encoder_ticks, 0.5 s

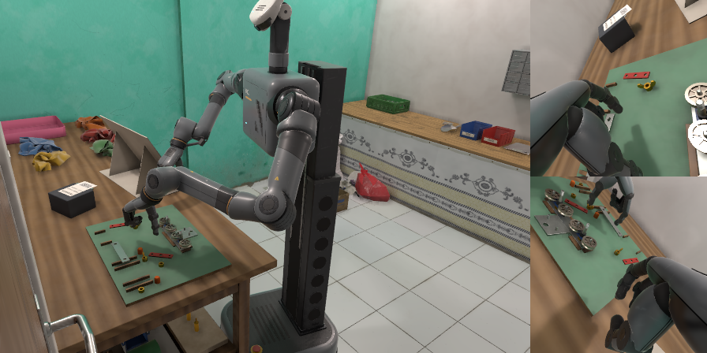R joints -11 85 -33 141 29 -34 35, 383 -215 877, 0 0 -100, 81 59 0, 11, tips 17 27 108, 26 65 109, 6 44 75, -13 40 67. L joints 24 39 -49 112 32 -59 19, 523 50 853, 0 1 -100, -75 67 0, 53, tips 17 3 123, 28 -90 124, 6 -44 75, -13 -40 67. Torso joints 696. Base. Camera 569 1180 1511, -35 -85 -40, -93 37 3
1918,3014,1670,3649,2377,1657,2441,11,17,27,108,26,65,109,6,44,75,-13,40,67,2319,2493,1490,3317,2410,1377,2266,53,17,3,123,28,-90,124,6,-44,75,-13,-40,67,696,0,0,2048

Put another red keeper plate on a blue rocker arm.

1917,3015,1670,3649,2377,1658,2441,11,17,26,108,26,65,108,6,44,75,-13,40,67,2511,2361,1406,3072,2640,1448,1981,19,17,-22,107,26,-69,108,6,-43,75,-13,-40,67,696,0,0,2048
